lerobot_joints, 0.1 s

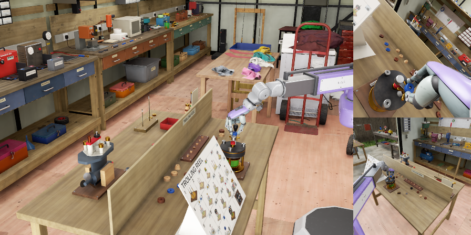R joints -42 89 147 -18 -56 31, 615 472 188, 0 0 -100, 96 30 0, 16, tips 14 32 122, 24 63 123, 6 63 123, -8 30 73, -17 31 64. Torso joints 701. Base. Camera 279 2129 907, 33 -87 -36, -93 -36 0
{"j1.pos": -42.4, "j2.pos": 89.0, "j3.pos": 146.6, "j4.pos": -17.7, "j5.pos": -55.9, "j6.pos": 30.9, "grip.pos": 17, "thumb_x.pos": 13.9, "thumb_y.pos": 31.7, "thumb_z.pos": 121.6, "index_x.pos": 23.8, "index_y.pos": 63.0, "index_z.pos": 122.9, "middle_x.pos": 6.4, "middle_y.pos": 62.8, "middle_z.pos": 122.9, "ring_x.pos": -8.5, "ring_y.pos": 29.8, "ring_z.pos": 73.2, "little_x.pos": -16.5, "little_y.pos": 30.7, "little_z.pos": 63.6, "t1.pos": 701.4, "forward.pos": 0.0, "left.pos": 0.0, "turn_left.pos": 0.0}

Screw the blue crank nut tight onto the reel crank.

{"j1.pos": -46.7, "j2.pos": 89.1, "j3.pos": 179.4, "j4.pos": -32.9, "j5.pos": -71.3, "j6.pos": 65.5, "grip.pos": 2, "thumb_x.pos": 15.9, "thumb_y.pos": 43.7, "thumb_z.pos": 117.6, "index_x.pos": 22.8, "index_y.pos": 55.0, "index_z.pos": 120.9, "middle_x.pos": 5.9, "middle_y.pos": 56.2, "middle_z.pos": 120.5, "ring_x.pos": -8.5, "ring_y.pos": 28.9, "ring_z.pos": 69.4, "little_x.pos": -15.8, "little_y.pos": 31.1, "little_z.pos": 60.3, "t1.pos": 701.4, "forward.pos": 0.0, "left.pos": 0.0, "turn_left.pos": 0.0}
